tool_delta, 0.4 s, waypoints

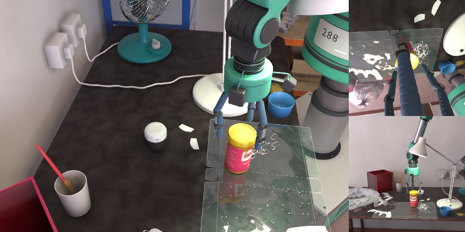R 169 624 610, 7 100 0, -54 3 84, 96. Camera 756, 0 68 73, 100 0 0

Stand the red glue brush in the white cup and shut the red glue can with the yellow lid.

R501500494
